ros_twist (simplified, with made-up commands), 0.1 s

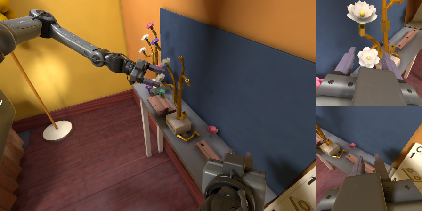R 552 -268 281, 78 47 -41, 59 -77 23, 27. L 587 211 230, 74 -63 -25, -67 -63 -39, 65. Base. Camera 304 -388 616, 32 70 -64, 90 -43 -3

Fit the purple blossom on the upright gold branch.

right_twist: {linear: {x: 0.000, y: 0.000, z: 0.000}, angular: {x: 0.00, y: 0.00, z: 0.00}}
right_gripper: {position: 0.027}
left_twist: {linear: {x: -0.063, y: 0.058, z: 0.021}, angular: {x: -0.02, y: 0.08, z: 0.00}}
left_gripper: {position: 0.065}
cmd_vel: {linear: {x: 0.000, y: 0.000}, angular: {z: 0.00}}
